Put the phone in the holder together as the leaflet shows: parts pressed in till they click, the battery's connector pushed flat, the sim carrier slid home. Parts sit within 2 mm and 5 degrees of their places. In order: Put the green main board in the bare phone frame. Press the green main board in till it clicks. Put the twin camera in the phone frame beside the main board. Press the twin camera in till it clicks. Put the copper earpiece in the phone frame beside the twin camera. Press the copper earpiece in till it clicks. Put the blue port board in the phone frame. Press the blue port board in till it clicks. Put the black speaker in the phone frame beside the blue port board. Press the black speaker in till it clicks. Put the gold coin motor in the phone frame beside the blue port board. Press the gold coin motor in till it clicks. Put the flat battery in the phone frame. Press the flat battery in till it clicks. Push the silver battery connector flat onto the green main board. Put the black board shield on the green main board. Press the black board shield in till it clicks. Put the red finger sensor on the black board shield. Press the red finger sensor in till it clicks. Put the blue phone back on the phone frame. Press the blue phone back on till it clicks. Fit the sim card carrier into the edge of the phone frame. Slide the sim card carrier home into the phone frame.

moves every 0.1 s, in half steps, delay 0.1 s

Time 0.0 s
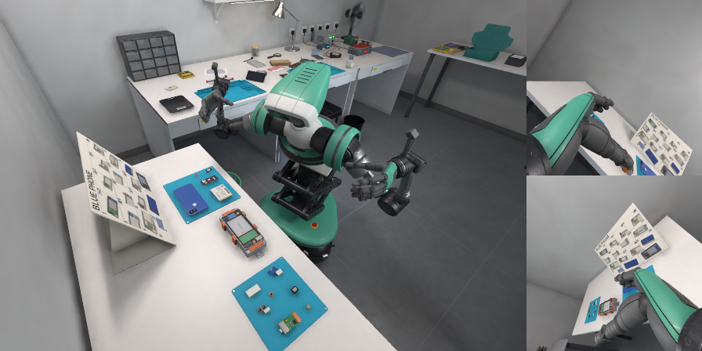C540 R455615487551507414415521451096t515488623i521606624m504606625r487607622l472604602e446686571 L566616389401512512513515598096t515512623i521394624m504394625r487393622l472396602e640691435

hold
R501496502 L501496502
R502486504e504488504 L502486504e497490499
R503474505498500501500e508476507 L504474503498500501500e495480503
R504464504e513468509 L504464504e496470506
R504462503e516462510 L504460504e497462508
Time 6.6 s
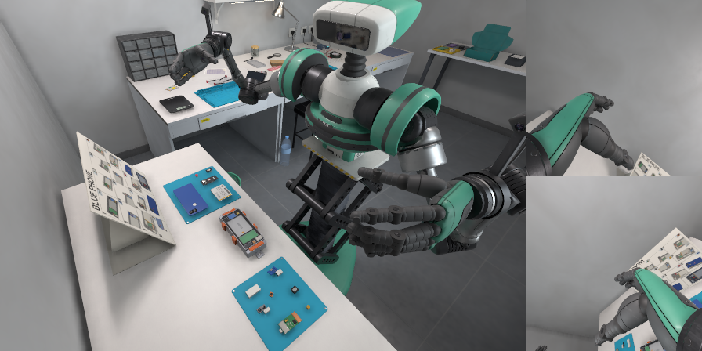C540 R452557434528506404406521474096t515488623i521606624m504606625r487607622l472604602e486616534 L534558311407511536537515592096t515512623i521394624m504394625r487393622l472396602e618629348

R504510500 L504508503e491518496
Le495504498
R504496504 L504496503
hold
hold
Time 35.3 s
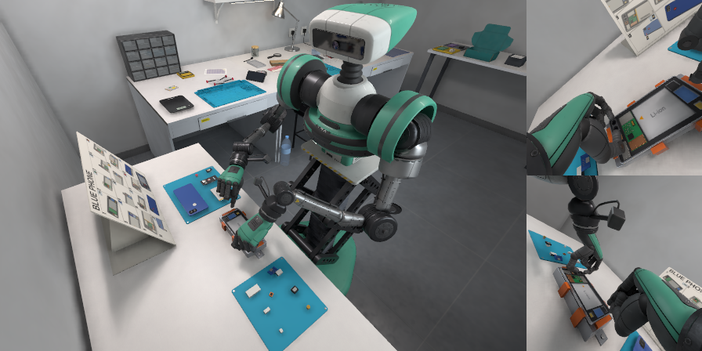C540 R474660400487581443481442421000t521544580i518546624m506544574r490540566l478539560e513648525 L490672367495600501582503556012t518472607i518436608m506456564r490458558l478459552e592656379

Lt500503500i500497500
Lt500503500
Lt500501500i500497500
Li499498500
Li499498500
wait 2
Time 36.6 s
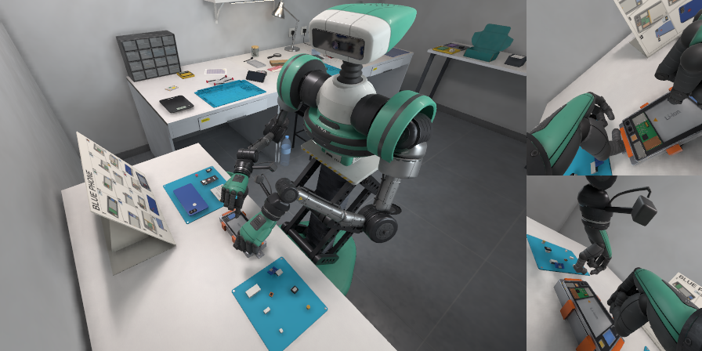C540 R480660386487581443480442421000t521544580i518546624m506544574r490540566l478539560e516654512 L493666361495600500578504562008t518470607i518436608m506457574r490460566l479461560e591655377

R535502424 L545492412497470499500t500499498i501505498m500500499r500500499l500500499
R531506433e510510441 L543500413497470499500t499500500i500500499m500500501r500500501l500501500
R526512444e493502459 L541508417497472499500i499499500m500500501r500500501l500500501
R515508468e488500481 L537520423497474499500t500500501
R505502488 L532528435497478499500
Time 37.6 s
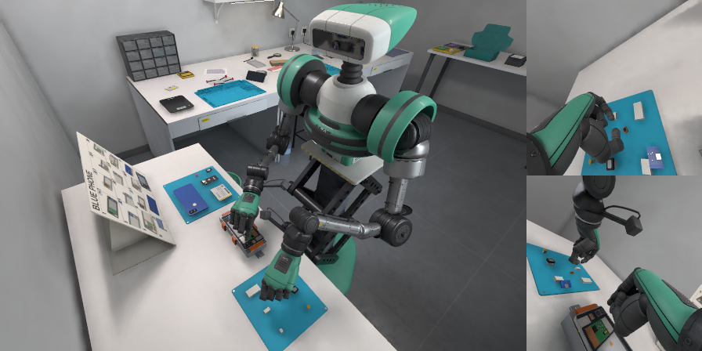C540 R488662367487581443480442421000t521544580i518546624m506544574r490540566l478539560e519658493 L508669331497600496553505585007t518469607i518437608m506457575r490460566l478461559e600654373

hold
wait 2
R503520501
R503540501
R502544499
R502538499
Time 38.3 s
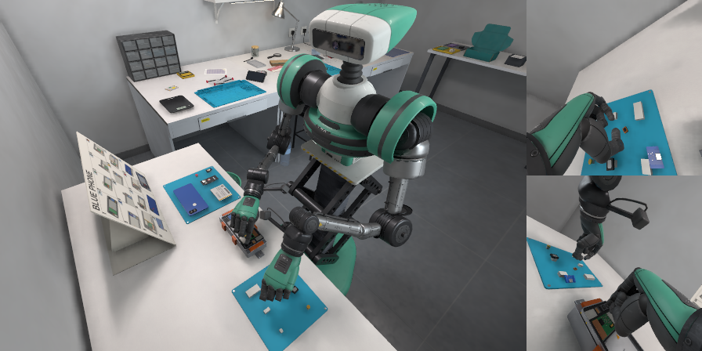C540 R488668367487581443480442421000t521544580i518546624m506544574r490540566l478539560e520658494 L508669331497600496553505585007t518469607i518437608m506457575r490460566l478461559e600654373

R502536499
R500546500i500501500 L499504498
R500546500i500501500 L498528496500498500500
R499540498 L497550495
R498520496 L497548495
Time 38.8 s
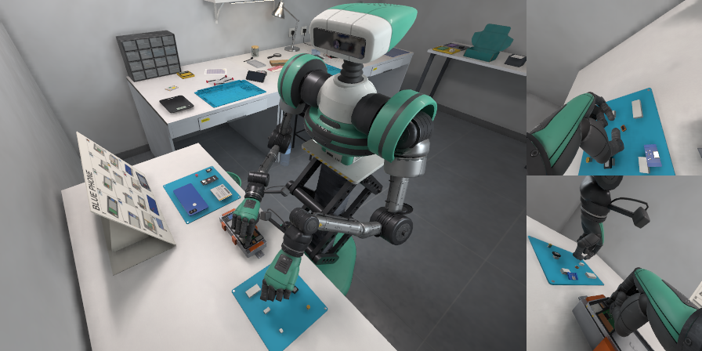C540 R489669368486579441480439423000t521544580i517549625m506544574r490540566l478539560e520658496 L509674331497600495552506585007t518469607i518437608m506457575r490460566l478461559e601655375

R497496495i500499500 L498532496502500499500
R497472495 L498518496
R497456499 L499510498
R499462503
hold
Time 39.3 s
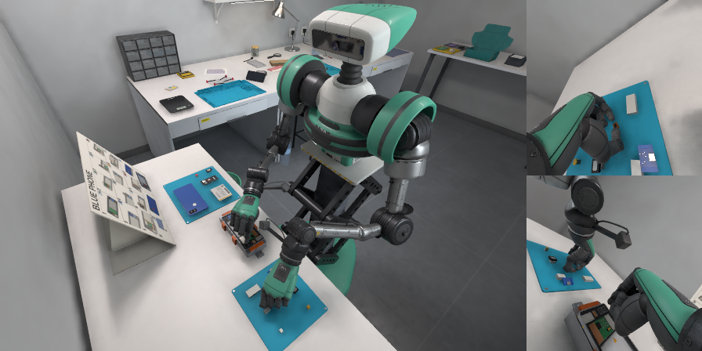C540 R488663367487581443480442421000t521544580i517548625m506544574r490540566l478539560e519658494 L508679330497600496552505585007t518469607i518437608m506457575r490460566l478461559e602655375

hold
Lt500497500i500503500
Lt500495500i501505500
hold
Li501505500
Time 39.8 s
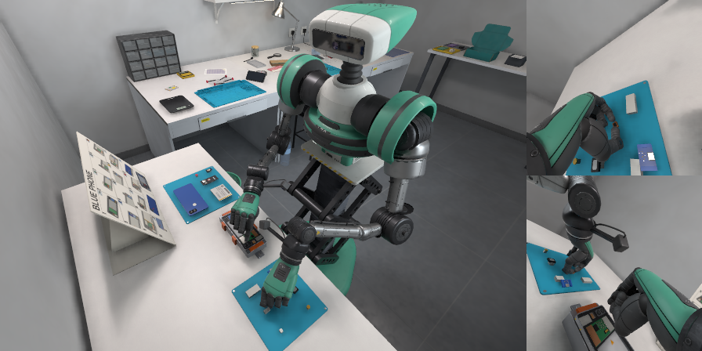C540 R488663368487581443480442421000t521544580i517548625m506544574r490540566l478539560e519658494 L508679330497600496552505585001t518465607i518441608m506457575r490460566l478461559e602655376

Lt500503499i500501499m500500499
Lt500500498i500503498m500500498r500500498l501500499
Lt500498498m500500497r500500497l501500497
Lt500497499i500503499m500500497r500500497
Lm500500497r500500497l501500497
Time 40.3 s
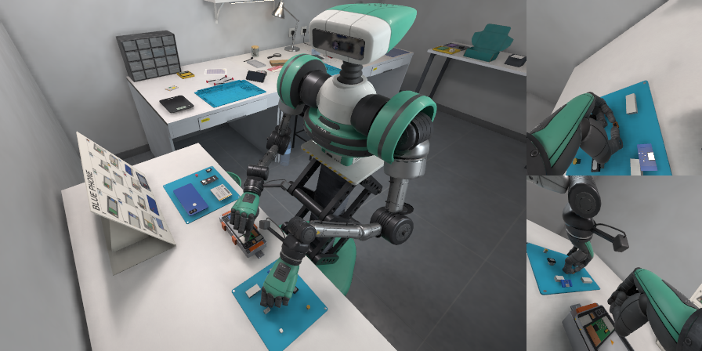C540 R488663368487581443480442421000t521544580i517548625m506544574r490540566l478539560e519658494 L508679330497600496552505585001t517466606i519443607m506457572r490460564l479461557e602655376

Lt501496499i501504499m500500497r500500497
Lm500500497r500500497l500500498
Lm500500497r500500497l500499498
hold
R498500505 Lt500496498m500500497r500499498l500499499
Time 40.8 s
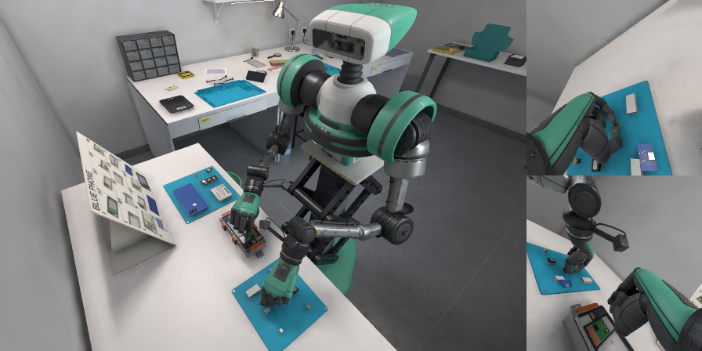C540 R488663368487581443480442421000t521544580i517548625m506544574r490540566l478539560e519658494 L508679330497600496552505585001t518466607i519443608m506456567r490460560l479460554e602655375

R488496533 L500494500
R477494565 L500482500
R472492582 L499456503500502500500i500504498m500499499r500499499l500499499e492494484
R471492584 L499436507500506500500
R471492584 L496442513500518500500
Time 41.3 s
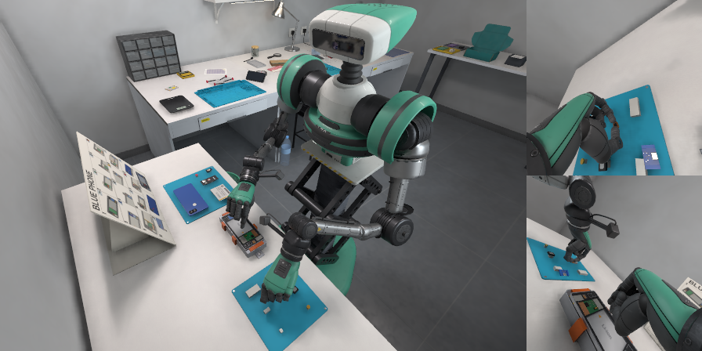C540 R484661382486581443480442421000t521544580i517548625m506544574r490540566l478539560e516656505 L508673331497600496553505584001t518466607i518443608m506456565r490459558l478459552e601655374

R474494576500500500500 L493464522500530500500r499499499
R485496546 L490482525500536500500
R495498516 L491492527500538500500
R498500501500500500500 L491498527502538499500
L490500525502538499500
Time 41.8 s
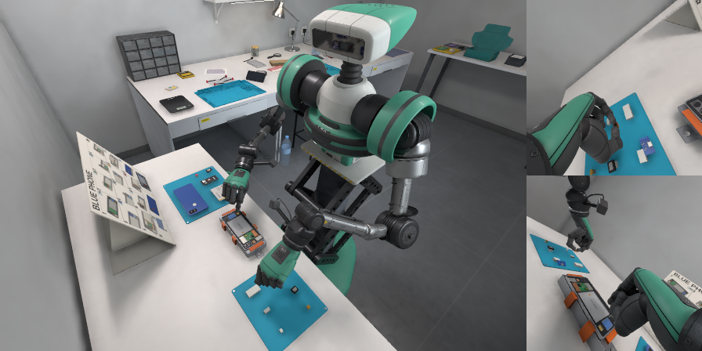C540 R479660395487581443480441421000t521544580i517548625m506544574r490540566l478539560e512649522 L506665337496600496575505565002t517466607i518443608m507455564r490458557l478459552e603653370

L490500525500538500500
L491498527501538502500
L491498527501538502500
L490500525500538500500
L490500525502536499500
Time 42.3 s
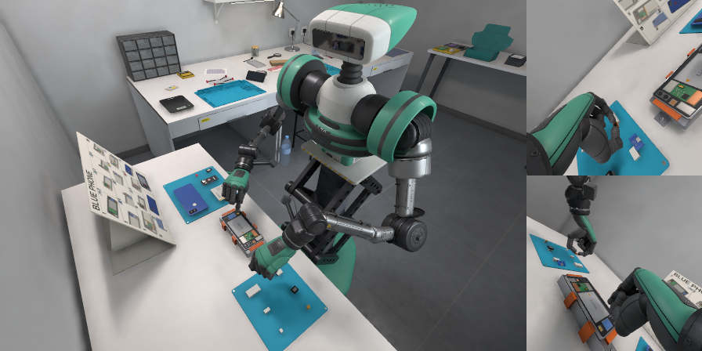C540 R479660394487581443480441421000t521544580i517548625m506544574r490540566l478539560e512649521 L503665344495600498594506535002t517466607i518443608m507455564r490458557l478459552e606651366

L491500527502536499500
L491500527502538499500
L491500527500538500500
L492498524501536502500
L492500524503536501500
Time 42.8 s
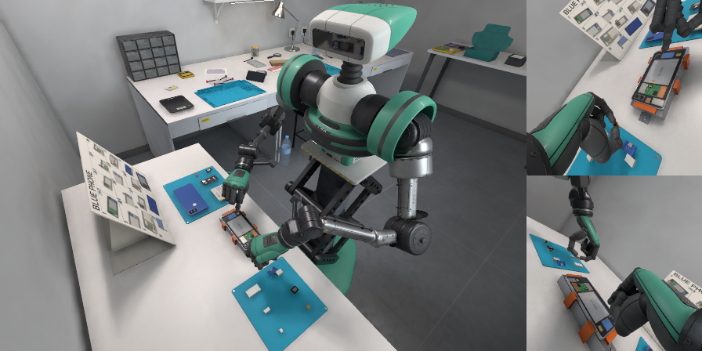C540 R479660394487581443480441421000t521544580i517548625m506544574r490540566l478539560e512649521 L501665351495600499600505501002t517466607i518443608m507455564r490458557l478459552e605648361

L490498525502538499500
L491500527500538500500
L490498525500538500500
L491500527500538500500
L491500527502536499500
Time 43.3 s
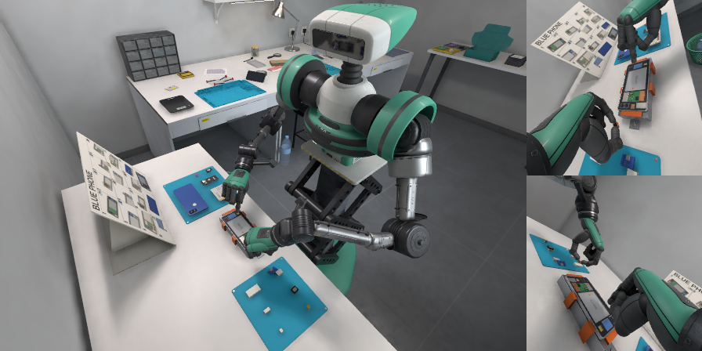C540 R479660394487581443480441421000t521544580i517548625m506544574r490540566l478539560e512649521 L498665359495600501593505462002t517466607i518443608m506455564r490458557l478459552e600645357

L490500525502536499500
L490498525500538500500
L491498527501538502500
L491500527502536499500
L490502525502536499500
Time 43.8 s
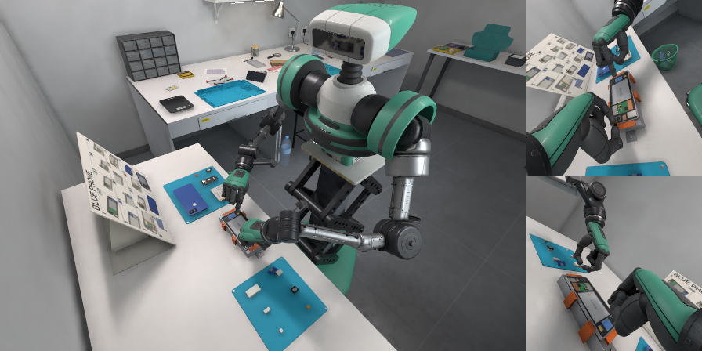C540 R479660394487581443480441421000t521544580i517548625m506544574r490540566l478539560e512649521 L496665366496600503576505436002t517466607i518443608m507455564r490458557l478459552e594643355

L491512522500534500500
L492520520500528500500
L496516511500516500500
hold
hold
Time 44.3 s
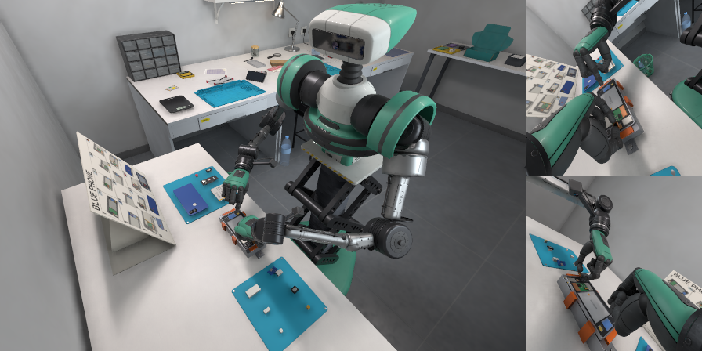C540 R479660394487581443480441421000t521544580i517548625m506544574r490540566l478539560e512649521 L494668370497600504559505419002t517466607i518443608m506455564r490458557l478459552e587642355

hold
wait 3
L496510502502506499500
L494520505502510499500
L494518505
L498512501500502500500t500497499
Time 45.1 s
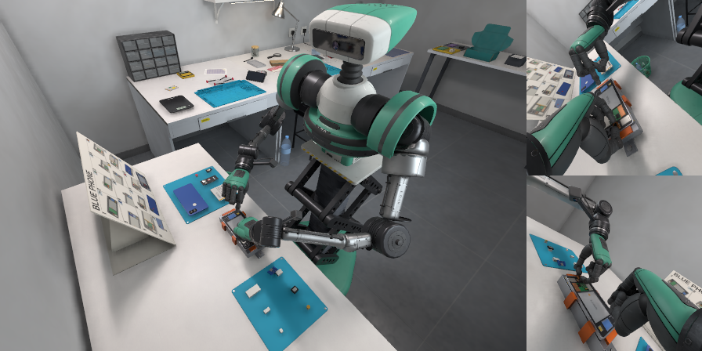C540 R479660394487581443480441421000t521544580i517548625m506544574r490540566l478539560e512649521 L493671371498600505555506417002t517466607i518443608m507455564r490458557l478459552e586642355

Lt500499499i500501499
Lt500501500i500499500
Lt500502500
Lt500503501i500498500
Lt500504501i499497500
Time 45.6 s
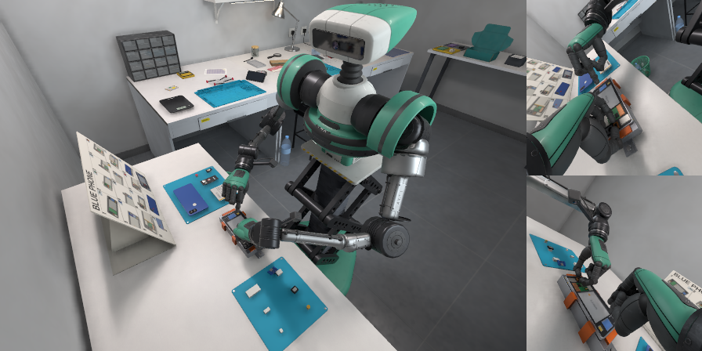C540 R479660394487581443480441421000t521544580i517548625m506544574r490540566l478539560e512649521 L493672371498600505555506417003t517467606i518442608m506455564r490458557l478459552e585643356

hold
Lt500503501
hold
Lt500502501
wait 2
L501480497498494501500
L504464494498488501500t500505502i499495500m500500502r500500501l500501501
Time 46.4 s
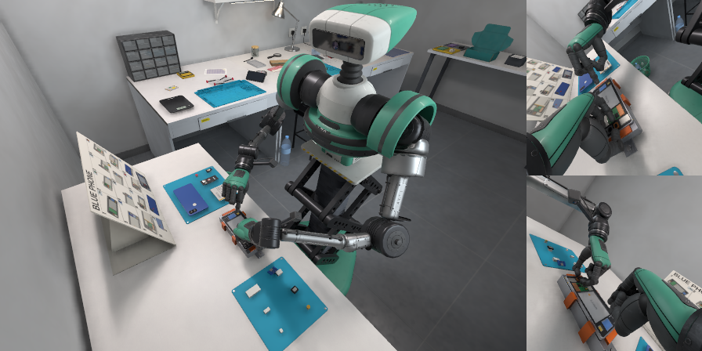C540 R479660394487581443480441421000t521544580i517548625m506544574r490540566l478539560e512649521 L493671371498600505557505418008t517470606i518439608m506455564r490458557l478459552e586642355

L508468489495478503500t500509501i499490500m500501505r500500502l500501504
L512484487493468504500t500506500m500500506r500501506
L515494486493464504500t500502499m500500506l500500503
L514498484492464502500m500500505r500500503
L512500485492464502500r500500502l501500502
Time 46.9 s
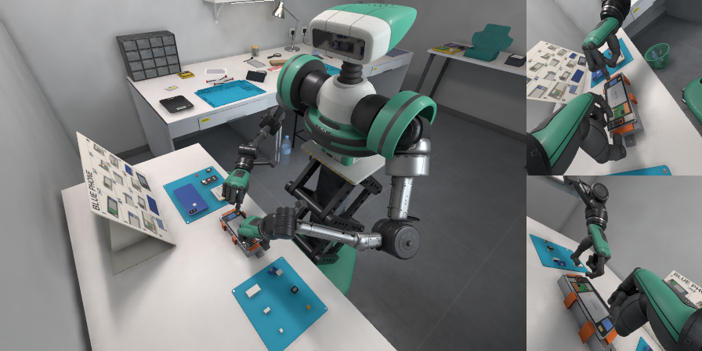C540 R479660394487581443480441421000t521544580i517548625m506544574r490540566l478539560e512649521 L496666367495600498577502436019t517477607i517430608m506456573r490459563l478460556e595643355

L511500486491466505500r500500502
L512502485491466505500
L512502485490464503500r500500501l500501501e529512517
L512502485492464502500r500501501
R501500497500498500500 L512500485493464504500
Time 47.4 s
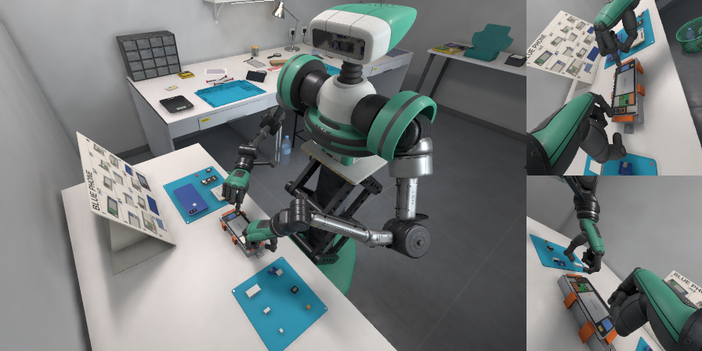C540 R479660394487581443480441421000t521544580i517548625m506544574r490540566l478539560e512649521 L499667363494599489593501462019t517477607i517429608m506456574r490459565l478460559e602645357

R510500484500486500500 L512500485491466505500l501500501
R517500471500474500500 L512502485490466503500
R520500465500468500500 L511502486490464503500
R519500463500466500500 L511502486490464503500
R519500463500466500500 L511502486492464502500
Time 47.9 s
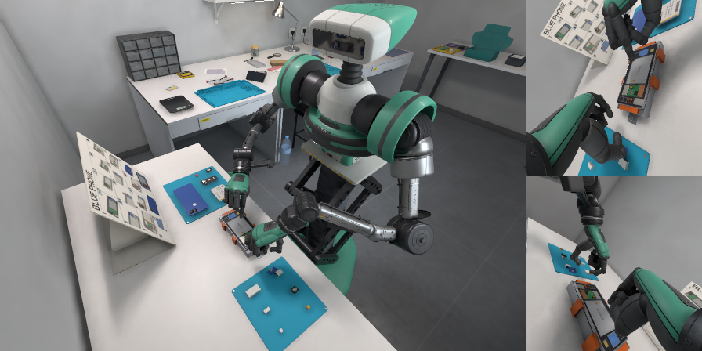C540 R483660388497581442495442419000t521544580i517548625m506544574r490540566l478539560e500645519 L502667358497598480600503495019t517477607i517429608m506456574r490460566l479461559e607648362

R518500464500466500500 L512502485492464502500
R518500464500466500500 L512502483490466503500
R519500463500466500500 L512500483490466503500
R521500462499466498500 L512500483491464505500
R521502462499466498500 L511502486491464505500
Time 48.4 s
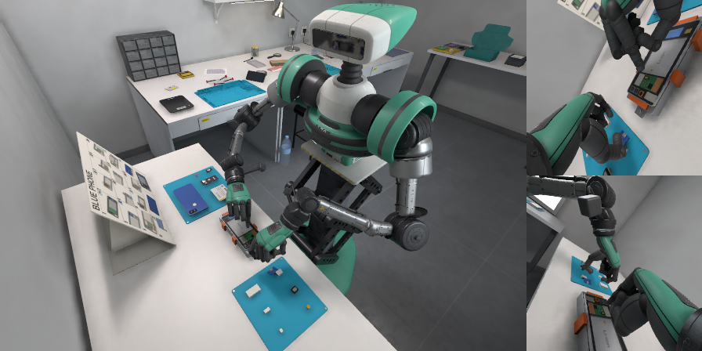C540 R488661378514581444520442421000t521544580i517548625m506544574r490540566l478539560e483636509 L506667353502596473596506528019t517477607i517429608m506456574r490460566l479461559e608651367

R519508463498468501500 L511502486492464502500
R519512466498470501500 L512502483492464502500
R512508478500480500500 L512500483490466503500
L511502486492468502500
L507500492494480501500
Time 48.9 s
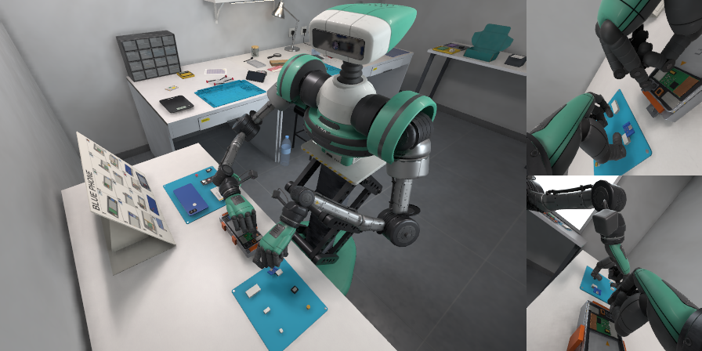C540 R493663370528581448538441428000t521544580i517548625m506544574r490540566l478539560e483639494 L509668348509594468581512557019t517477607i517429608m506456574r490460566l479461559e605654373

L501498497497492499500
hold
L500500500
hold
hold
hold
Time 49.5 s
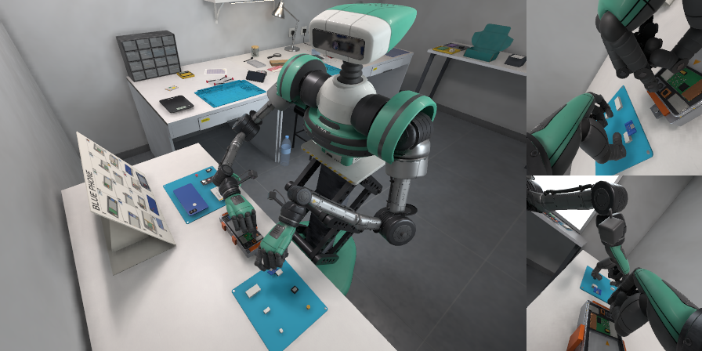C540 R493663371527581448538442428000t521544580i517548625m506544574r490540566l478539560e483639493 L510668348512594467578512562019t517477607i517429608m506456574r490460566l479461559e603655375

R499518498500502500500
R497536499502502499500
R499540498
R500534500
R500534500
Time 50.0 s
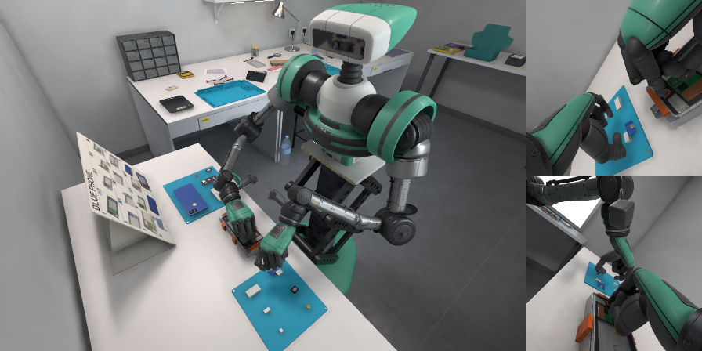C540 R492669370527581448537442428000t521544580i517549625m506544574r490540566l478539560e485641493 L510668348512594467578512562019t517477607i517429608m506456574r490460566l479461559e603655375

R501540502i500499500 L500504500
R502542499i500498499 L498528496504498489500
R503536496i501496499 L495552494508496480500
R504516496i501497499 L495548494508496485500
R503492496i501496499 L497532495
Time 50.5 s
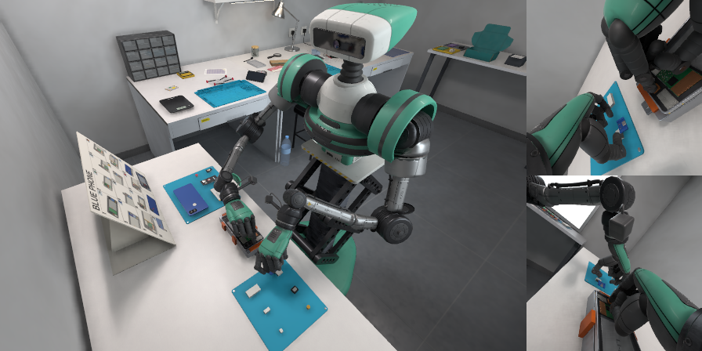C540 R492670371527580447537440429000t521544580i517553626m506544574r490540566l478539560e487642493 L510674348520593470577504563019t517477607i517429608m506456574r490460566l479461559e601655375

R503470496i501493498 L501518497
R501454497i501494498 L502508499
R501464502i500499499e484482504
R501486502i499501500
Ri499503501
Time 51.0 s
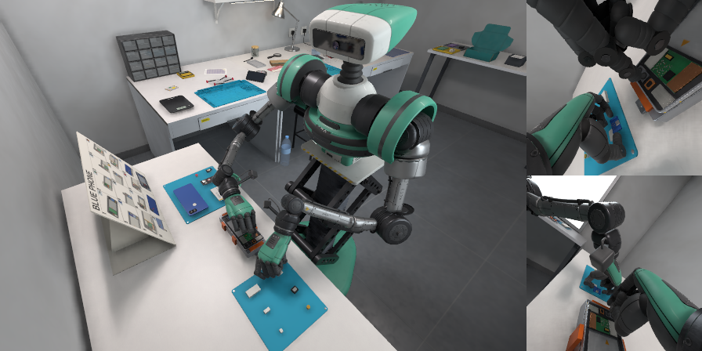C540 R493663370527582449537442428000t521544580i518545623m506544574r490540566l478539560e483639493 L510678348521593471577503564019t517477607i517429608m506456574r490460566l479461559e601655376

Ri500499500
Ri500499500 Lt500497500i500503500
Ri500501500 L500500500t500495500i500506500
Li501505500
Lt500497500i501506500
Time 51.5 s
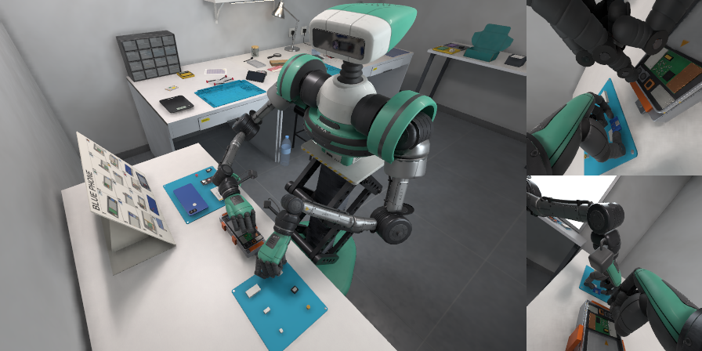C540 R492662370527581449537442428000t521544580i517546624m506544574r490540566l478539560e483639493 L510678348521593471577503564014t517473607i517434608m506456574r490460566l479461559e601655376

Ri500502501 Li501506500
Ri500502501 Lt500501499i500502498
Lt500498498i501504497m500500497r500499498l500500498
Li500503498r500500497
Lt500496499i500505499m500500497l501500497
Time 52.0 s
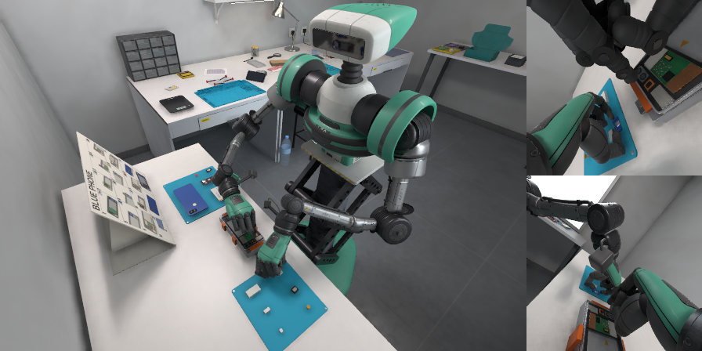C540 R492663370527581449537442428000t521544580i518548625m506544574r490540566l478539560e483639493 L510678348521593471577503564012t517473607i518435608m507456572r490460564l479460558e601655376

Li501505498m500500497r500500497
Lm500500497r500500497l501499498
Lm500500497r500500497l500500498
hold
Lt500497498m500500497r500499498l500500498
hold
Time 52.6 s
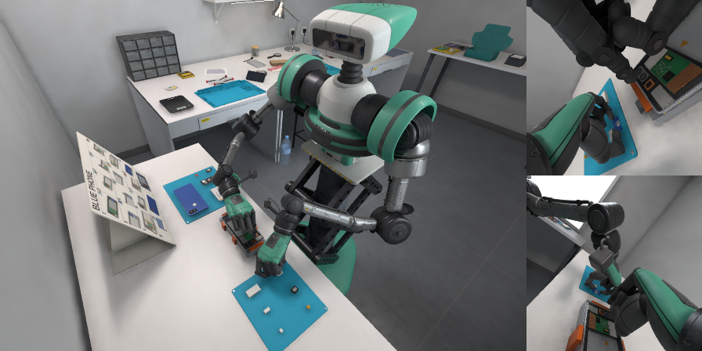C540 R492663370527581449537442428000t521544580i518548625m506544574r490540566l478539560e483639493 L510678348521593471577503564012t517473607i518435609m507456566r490460560l479460554e601655376

hold
Lm500499499r500499499l500499499
R488498520500508500500 L500496500
R465498556500518500500 L500488500
R449498582500526500500 L498470501
R446496588500528500500 L499446503
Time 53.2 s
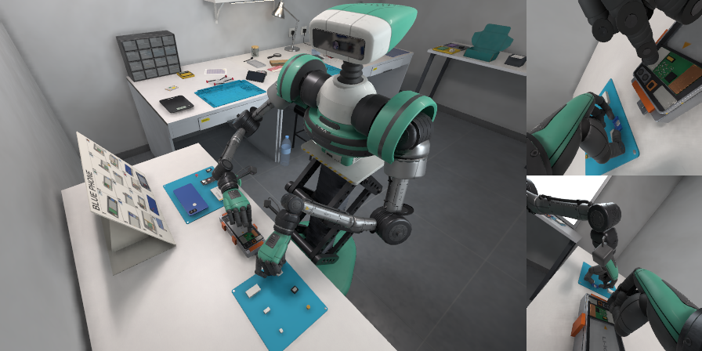C540 R487662378522581447531442425000t521544580i518548625m506544574r490540566l478539560e483638500 L510676348521593471577503564012t518473607i518435609m507455564r490458558l478459553e601655376

R447496585500528500500 L489442519
R447498585502526499500e509458592 L470454542500502500500
R447498585502526499500e510452587 L452474565500504500500
R444498584500528500500e517450581 L442488576500504500500
R447498585500528500500e522448574 L440496582501504502500
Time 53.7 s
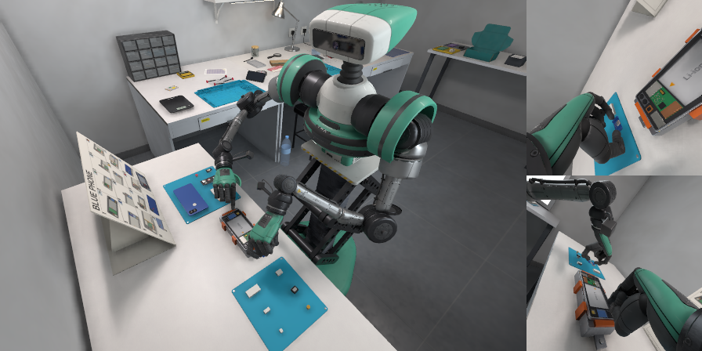C540 R472661401508582443510442419000t521544580i518548625m506544574r490540566l478539560e485629526 L502665358520593471578503562012t518473607i518435609m507455564r490458558l478459553e591655377

R447498585500526500500e525448568 L440500582502504504500
R447498585500526500500 L440500582501504502500
R446498583500528500500 L440500582501504502500
R446498583502528499500 L439498583502504504500e441482521
R444498584502528499500 L440498582502504504500e436472497
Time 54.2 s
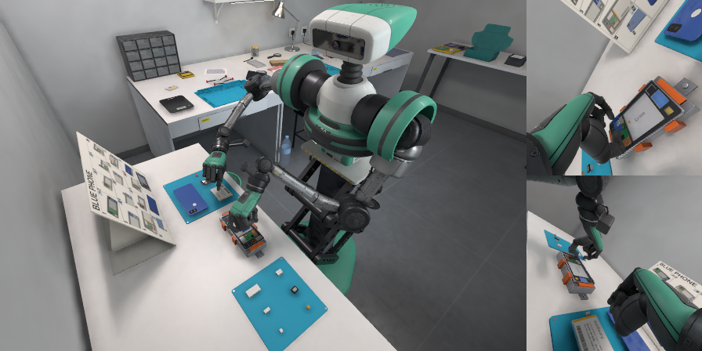C540 R455660427492582443487442419000t521544580i518548625m506544574r490540566l478539560e495614547 L484665383517594471580504559012t518473607i518435609m507455564r490458558l478459553e571653388

R456498567500522500500 L447506572501504502500e439468486
R479500533 L456520558501504502500e451472487
R495500507500504500500 L470520538e470480490
L488512515e488490495
hold
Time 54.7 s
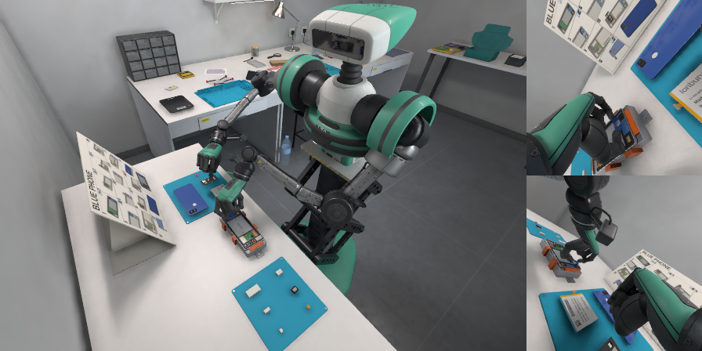C540 R449660435486582444478442421000t521544580i518548625m506544574r490540566l478539560e501612551 L474668396515594470582505557012t518473607i518435609m507455564r490458558l478459553e560647386

hold
hold
hold
hold
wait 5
R501498497 L504508503498502496500
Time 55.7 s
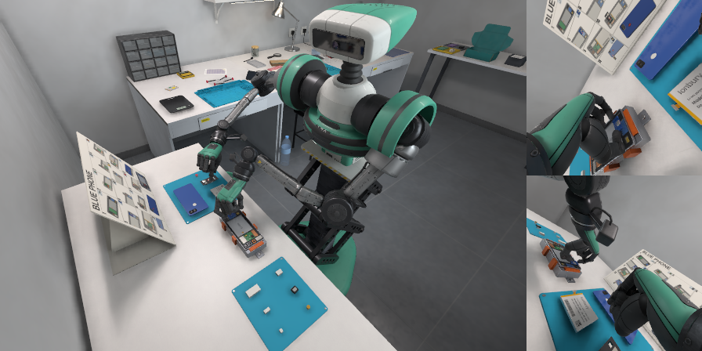C540 R449660435486582444478442421000t521544580i518548625m506544574r490540566l478539560e501612551 L474668396515594471582505557012t518473607i518435609m507455564r490458558l478459553e560647385

L504516504496502493500e495494494
L504516503e494492488
L502510499t500498499i501505498r500499499e495494487
Lt500499500i500502500r500500499e498498492
L500500500t500501500i500499500r500501500
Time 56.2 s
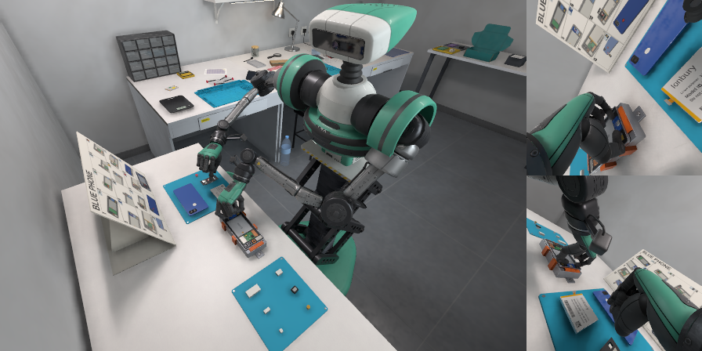C540 R449660435486582444478442421000t521544580i518548625m506544574r490540566l478539560e501612551 L475671396518593469583503556013t518473607i518435609m507455564r490458558l478459552e559646384

Lt500502500i500498500r500500501
Lt500503500i500497500
Lt499502500i499496500m500501504r500500502l501502502
Li499498499m500501507l501502503
Lm500501507r500500502l501502503
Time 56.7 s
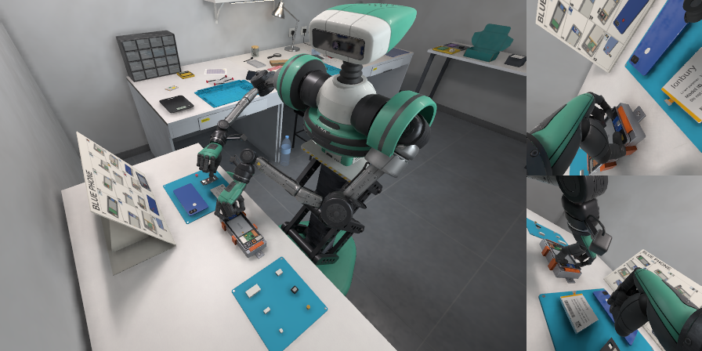C540 R449660435486582444478442421000t521544580i518548625m506544574r490540566l478539560e501612551 L475671396518593469583503556017t517475607i517431609m507456567r490459559l479460554e559646383

Lm500500505r500500502l500500504
hold
Lm500500502r500500502l500500503
Lr500500502
hold
Lr500500502
hold
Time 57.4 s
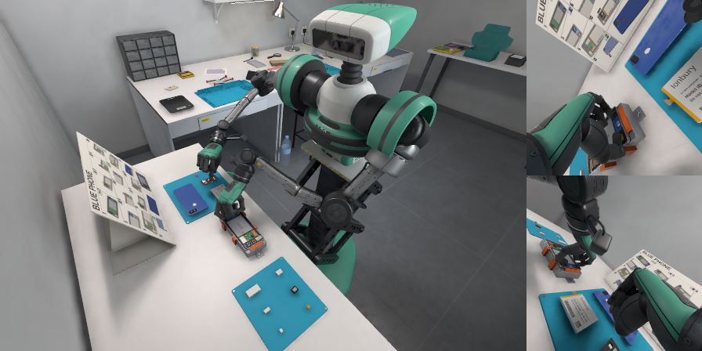C540 R449660435486582444478442421000t521544580i518548625m506544574r490540566l478539560e501612551 L475671396518593469583503556017t517476607i517431608m507457574r490459564l479461559e559646383

L502496499t500497500i500503500r500501502
L506476495t500496499i500503499
R503500496 L511458486503498501500t501490496i502509496m500500498r500500499l500499498
R516500474 L524466468504498503500t500500499i500501499m499500500r500500501l500499500
R530500449 L538484452504498504500t501495498i501506498m500500499r500500499l500500499
R538498438 L545496443507496505500t500503502i499497502m500500501r500500501l500500501
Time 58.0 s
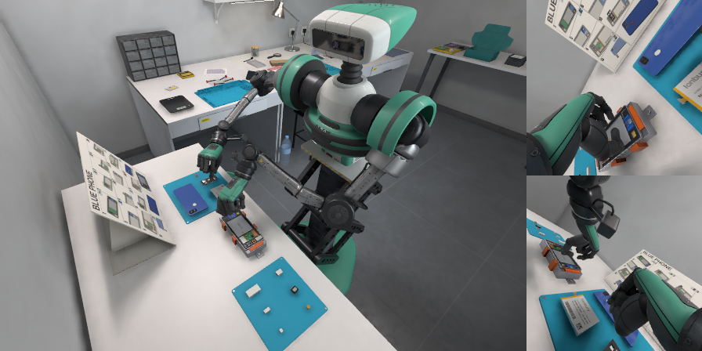C540 R452660431486582444478442421000t521544580i518548625m506544574r490540566l478539560e496610549 L479665392516594471582503557008t517470605i518437606m506457573r490460565l478461558e564647378

R533498445 L540496451507496505500
R526498458498500501500 L532498461504498504500
R524498463 L528498466504498503500
R524498463 L526498467504498503500e534500474
R525498461e478512473 L528498463504498504500e537500472
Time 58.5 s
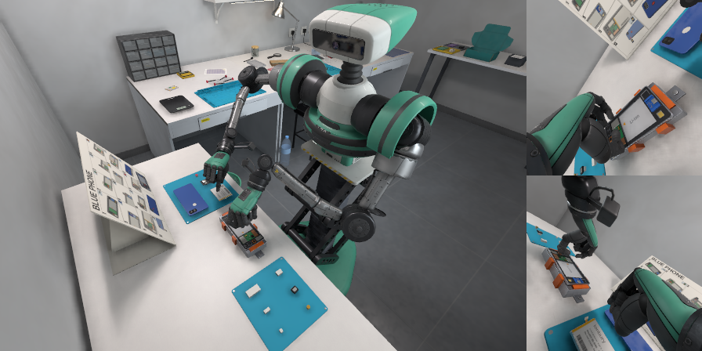C540 R459660419486581443479442422000t521544580i518548625m506544574r490540566l478539560e486605543 L487664381513596476581504559011t517471606i517435607m506457574r490459566l478461559e573649372

R537502441e474526462 L544498444507496505500e557502467
R548504422500498500500e461532441 L560496425508494507500
R549506419e462534434 L568494414511494508500
R543512431 L569496411512494510500
R527510460 L568498414510494511500
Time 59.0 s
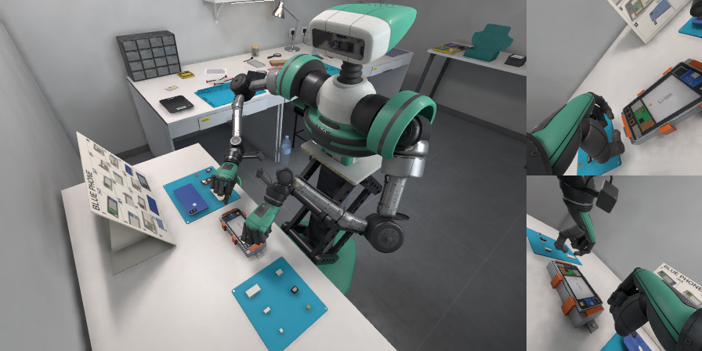C540 R468661403486581444479442421000t521544580i518548625m506544574r490540566l478539560e478612530 L500664365508598483578504563011t517472606i517435607m506457574r490459566l478461559e591649363

R509502487498500501500 L568500416509494509500
L563504421509496509500
L559508425509496509500
L558512428509496509500
L555514432508496507500
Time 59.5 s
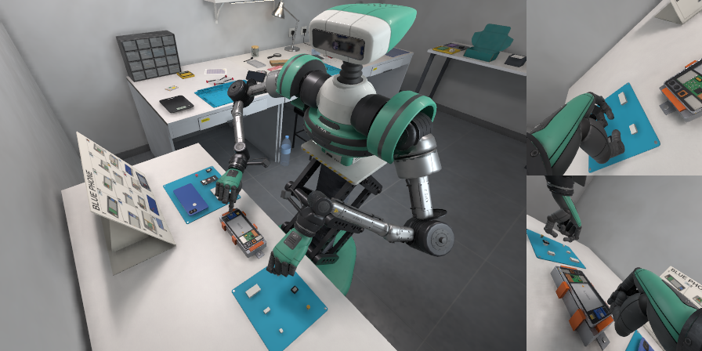C540 R472662398486581443479442422000t521544580i518548625m506544574r490540566l478539560e476615525 L517665343499600493575505566011t517472606i517435607m506457574r490459566l478461559e618642356

L536508455504496504500
hold
hold
L498500501
hold
